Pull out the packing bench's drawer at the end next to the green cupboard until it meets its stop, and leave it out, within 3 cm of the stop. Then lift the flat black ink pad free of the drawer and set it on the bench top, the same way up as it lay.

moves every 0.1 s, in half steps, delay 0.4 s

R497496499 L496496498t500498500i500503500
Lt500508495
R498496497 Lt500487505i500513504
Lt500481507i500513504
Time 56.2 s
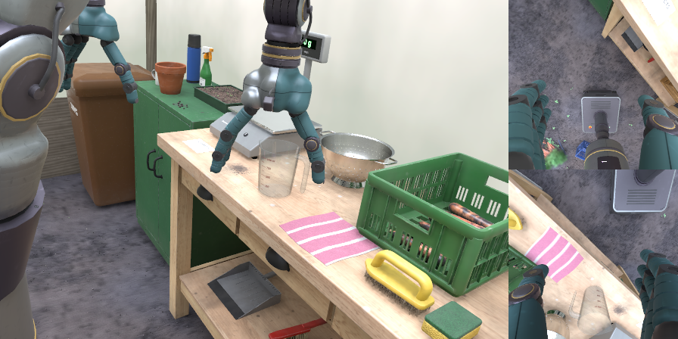C524 R516597474499600499402500520201t500381732i537616735m500616735r463616735e482429405 L388583556500600500598500480202t500620732i537383734m500383734r463383734e338443471

Lt500481507i500513504
Lt500479506i500513503
Lt500475504i500513503
Lt500475504i500513503
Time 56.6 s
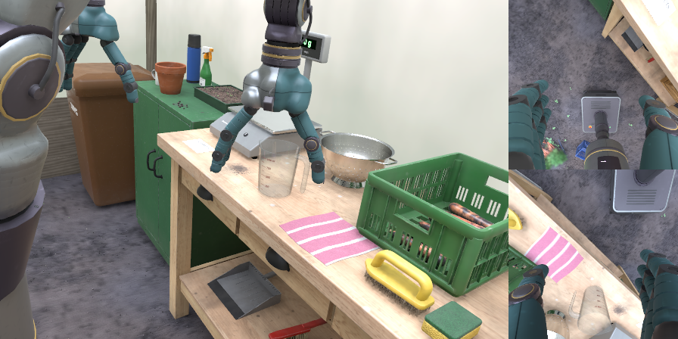C524 R516597474499600499402500520201t500381732i537616735m500616735r463616735e483429405 L388583556500600500598500480201t500612734i537394737m500383734r463383734e338443470

Lt500475502i500513502
Lt500475501i500513502
Lt500475499i500513501
Lt500475498i500513501
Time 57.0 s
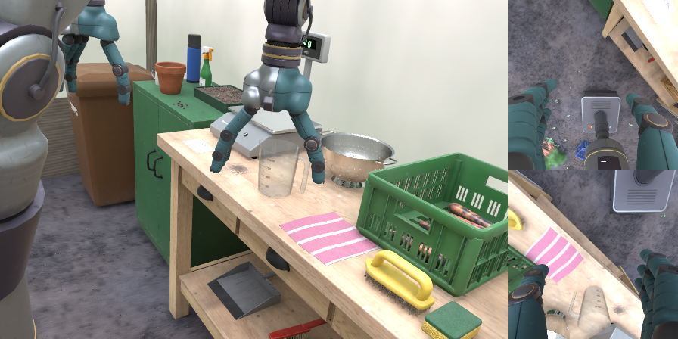C524 R516597474499600499402500520201t500381732i537616735m500616735r463616735e483429405 L388583556500600500598500480174t500585741i537409741m500383734r463383734e338443471

Lt500475497i500513501
Lt500476495i500513500
Lt500476494i500513500
Lt500476493i500513500
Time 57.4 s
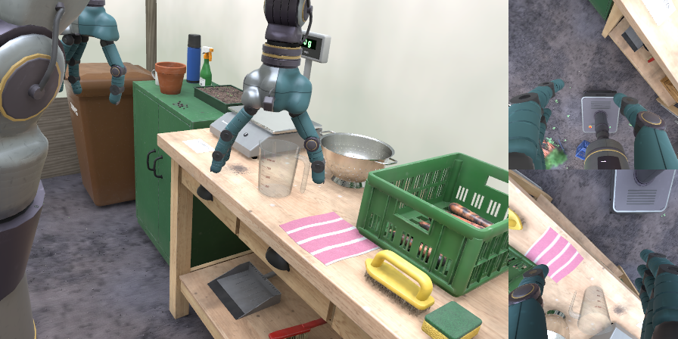C524 R516597474499600499402500520201t500381732i537616735m500616735r463616735e483429405 L388583556500600500598500480145t500557741i537425743m500383734r463383734e338443471

L496494498t500477492i500513499
L495494496t500478491i500513499
Lt500478489i500513498
Lt500479488i500513498
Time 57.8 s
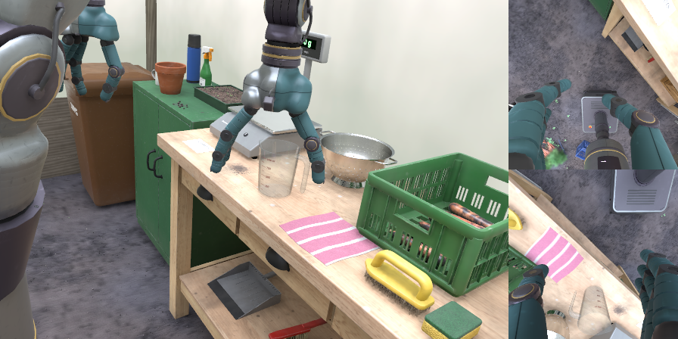C524 R516597474499600499402500520201t500381732i537616735m500616735r463616735e483429405 L388583556500600500598500480117t500528735i537441743m500383734r463383734e338443471

Lt500480487i500513498
L499498498t500481486i500513497
L512510499502496492500t500482485i500513497
L529526500503494486500t500483485i500513497
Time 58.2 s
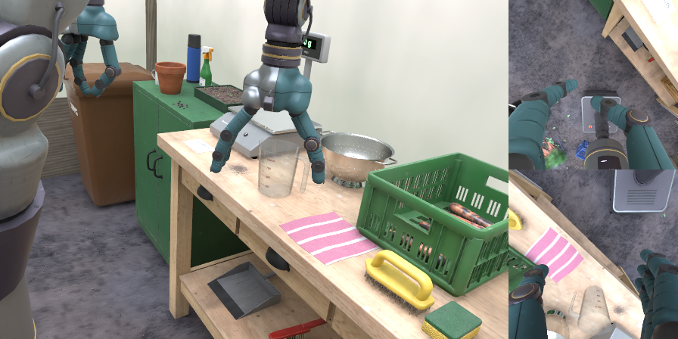C524 R516597474499600499402500520201t500381732i537616735m500616735r463616735e483429405 L388582556500600500598500480091t500502724i537457741m500383734r463383734e338442470

L544548497505490478500t500484484i500512496
L554564495506486470500t500485483i500512496
L552576492507484464500t500486482i500512496
L548580490507484464500t500488484i500512495
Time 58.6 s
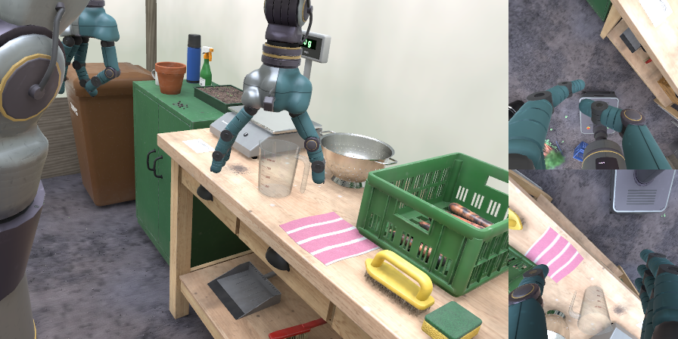C524 R516597474499600499402500520201t500381732i537616735m500616735r463616735e483429405 L391585556505600501598496482069t500480707i537473738m500383734r463383734e337443471

L544582487507484464500t500490488i500512495
L544584487507484464500t500493493i500512495
L542586487507484464500i500511494
L542588487507484464500i500511494
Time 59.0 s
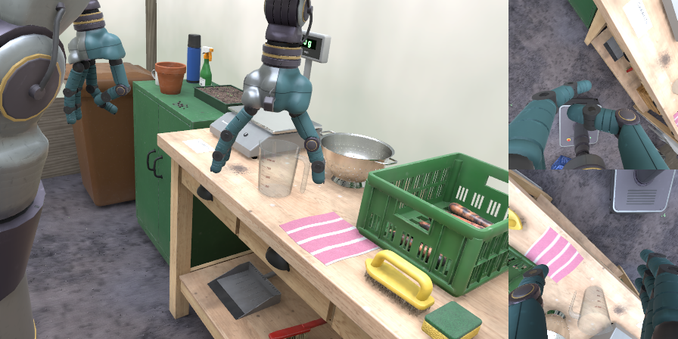C524 R516597474499600499402499520201t500381732i537616735m500616735r463616735e483429405 L404601556526596506596475491052t500463687i537488733m500383735r463383735e332448476

L542588487507484464500i500510494
L540588488507484464500i500508495
L538582489507484464500i500505496
L538578492507484464500i500504496
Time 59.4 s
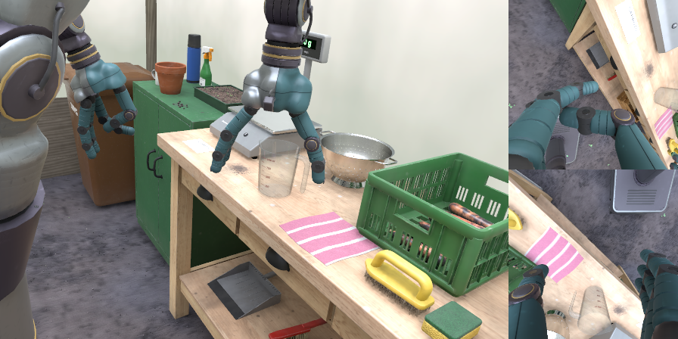C524 R516597474499600499402499520201t500381732i537616735m500616735r463616735e483429405 L414620554546587514588453500045t500457680i537502726m500383735r463383735e320462486

L538574492507486467500i500503496e394696529
L536572493507486467500e411696514
L539570493507486467500i500503496e429700501
L539570493505486468500i500502496e439700488
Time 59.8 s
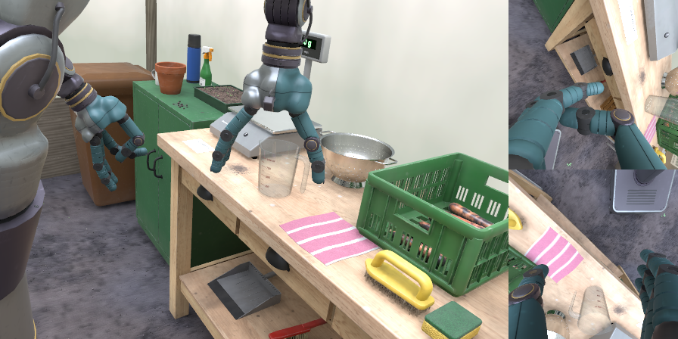C524 R516597474499600499402499520201t500381732i537616735m500616735r463616735e483429405 L424638553562574524575435506045t500457680i537510720m500383735r463383735e301492497

L539564498506486470500i500502496e456694477
L539564498506488472500i500502496e471688467
L542560501506488472500i500503496e483684456
L542562501506486472500i500503496e499680448
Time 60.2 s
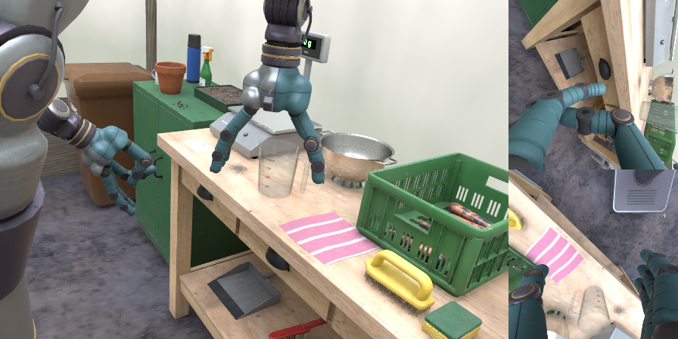C524 R515597474499600499402500520201t500381732i537616735m500616735r463616735e483429405 L433653553574559533560420510045t500457680i537513715m500383735r463383735e288529498

L543560503506486472500i500503496e511672440
L544556505506486472500i500502496e527660436
L548556511507486474500i500502496e551640443
L559562516506484472500e592608465
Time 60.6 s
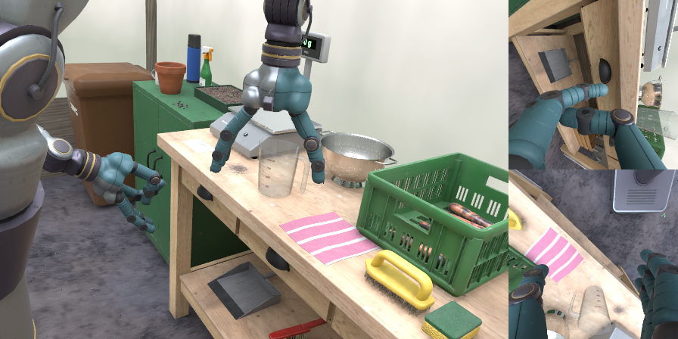C524 R515597474499600499402500520201t500381732i537616735m500616735r463616735e483429405 L442667554580543541543410511045t500457680i537516710m500383735r463383735e285564491

L568560520506484472500e623572490
L568546522504490481500e623542500
L557532525e604516508
L540516524e579496515
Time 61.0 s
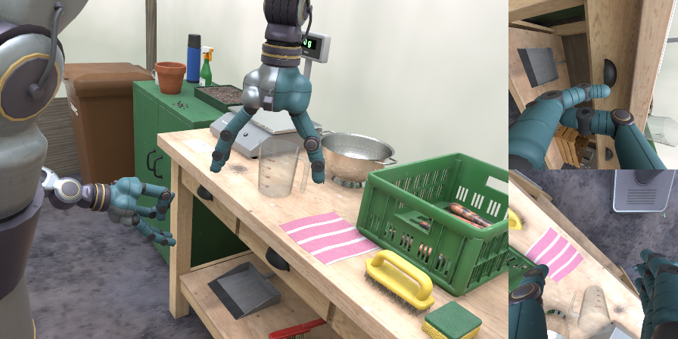C524 R515597474500600499402500520201t500381732i537616735m500616735r463616735e483429405 L453679557583526550523403511045t500457680i537519705m500383735r463383735e296592481

L528508517e553494511
R496496498 L511502509e524500503
L502498503499496503500e507502500
hold
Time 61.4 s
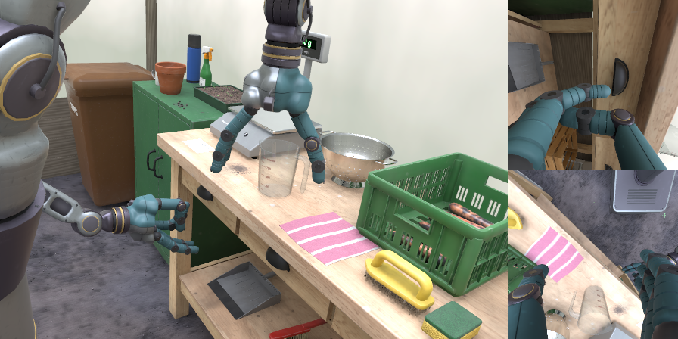C524 R516597474499600499402500520201t500381732i537616735m500616735r463616735e482429405 L466687562583516553513401509045t500457680i537519705m500383735r463383735e318597483

hold
L509490503
L523486509
L537486519
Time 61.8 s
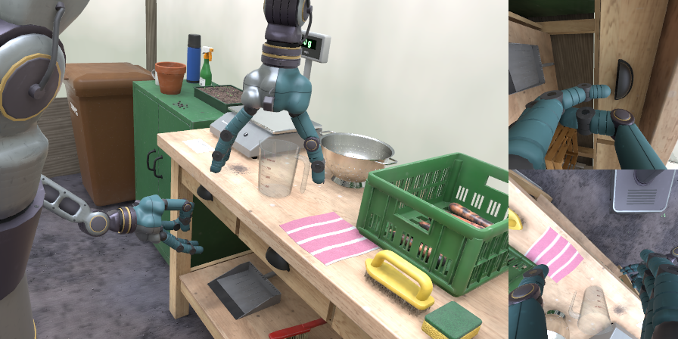C524 R515597474499600499402500521201t500381732i537616735m500616735r463616735e482429405 L467688564582517554514401509045t500457680i537519705m500383735r463383735e321596483

L541492526
R498496497 L537494523
L524494515
L510480508
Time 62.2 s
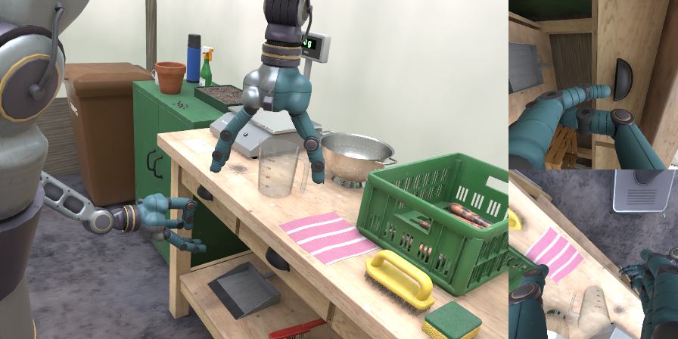C524 R515597474499600499402500520201t500381732i537616735m500616735r463616735e482429405 L472686566582517554514401509045t500457680i537519705m500383735r463383735e326596484

R496496498 L503466501
L497458499
R497496499 L499462498
L498474501
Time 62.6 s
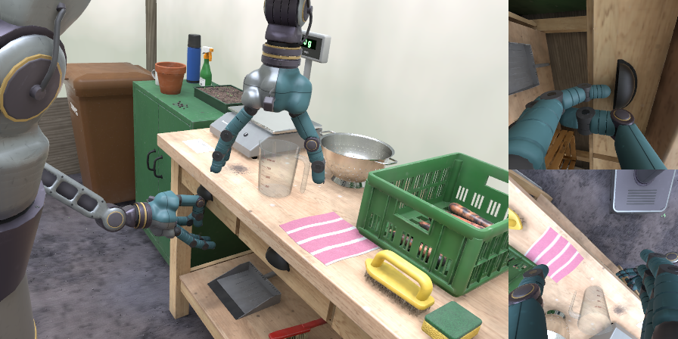C524 R516597474499600499402500520201t500381732i537616735m500616735r463616735e482429405 L478685570582517554514401509045t500457680i537519705m500383735r463383735e333595485

Li500502499
L500488500i500505497
Li500507496
L500490500
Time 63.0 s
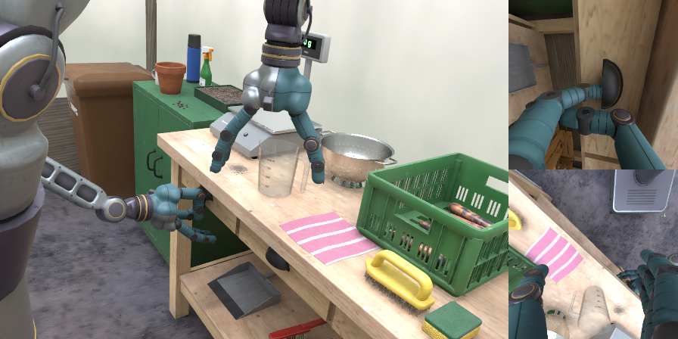C524 R515597474499600499402500521201t500381732i537616735m500616735r463616735e482429405 L478679570582518555515402510045t500457680i537516706m500383735r463383735e328592487

R498496497 Li500509492
hold
hold
hold
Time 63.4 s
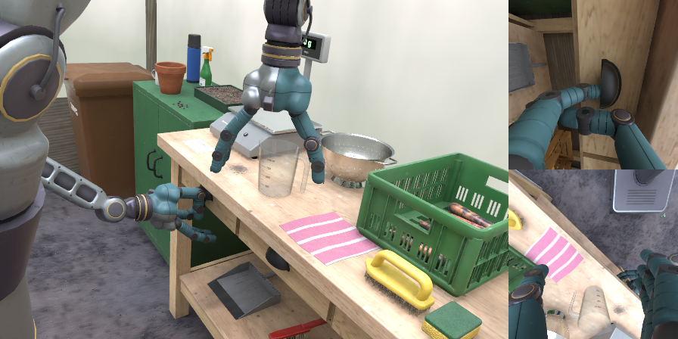C524 R515597474499600499402500520201t500381732i537616735m500616735r463616735e482429405 L478679570582517555514401510045t500457680i537516706m500383735r463383735e328592486

hold
hold
hold
hold
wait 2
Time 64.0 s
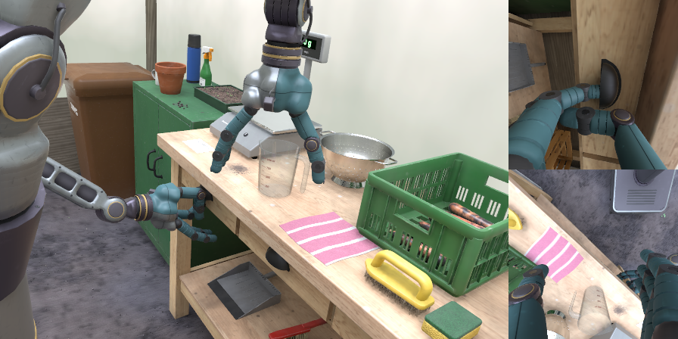C524 R516597474499600499402500520201t500381732i537616735m500616735r463616735e482429405 L478679570582517555514401510045t500457680i537517705m500383735r463383735e329592487

L488492493
L476492485
L458494473e452504496
L441494462e435506493
L422492451e418504489
L412492443e409500486
L403494437e402500483
L399494435e402498479
